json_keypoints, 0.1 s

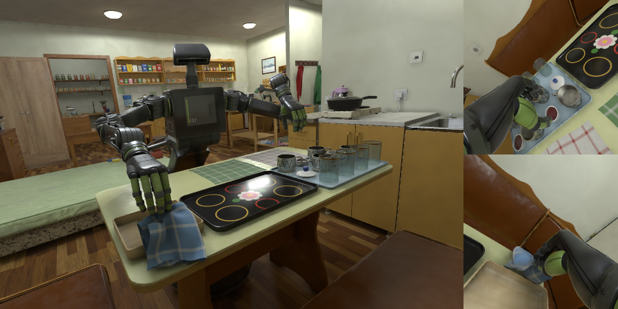R 744 -377 101, 43 3 -90, 90 7 43, 0, tips 14 39 124, 22 51 126, 4 52 126, -12 47 121, -28 49 109. L 471 249 177, -1 0 -100, -100 8 1, 52, tips 15 -14 124, 21 -81 125, 4 -81 125, -13 -81 122, -28 -83 109. Base. Camera 1253 -479 328, -85 47 -23, 50 86 -7
{"right": {"points": [693.2, -380.6, 210.0, 735.2, -378.0, 97.2, 753.2, -376.5, 105.7], "thumb": [13.8, 38.6, 124.2], "index": [21.8, 50.7, 125.6], "middle": [4.3, 51.7, 125.7], "ring": [-12.1, 47.3, 121.2], "little": [-28.0, 49.4, 109.3]}, "left": {"points": [473.1, 249.0, 296.9, 435.6, 251.9, 177.5, 507.1, 246.0, 176.4], "thumb": [15.0, -13.8, 124.5], "index": [20.9, -80.5, 125.3], "middle": [4.2, -80.6, 125.4], "ring": [-12.5, -80.8, 121.7], "little": [-27.5, -82.6, 109.1]}, "base": [0.0, 0.0, 0.000]}

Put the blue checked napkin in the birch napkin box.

{"right": {"points": [675.7, -381.6, 203.5, 718.3, -379.0, 90.9, 736.3, -377.6, 99.5], "thumb": [16.5, 56.3, 117.2], "index": [20.2, 40.9, 121.6], "middle": [4.7, 45.9, 122.9], "ring": [-12.1, 48.1, 121.1], "little": [-27.9, 49.4, 109.3]}, "left": {"points": [473.2, 248.9, 296.9, 435.5, 251.8, 177.4, 507.2, 245.9, 176.4], "thumb": [15.1, -13.5, 124.5], "index": [21.7, -80.4, 125.3], "middle": [4.2, -80.4, 125.4], "ring": [-12.6, -81.5, 121.7], "little": [-27.5, -83.5, 108.8]}, "base": [-0.2, -0.1, 0.000]}
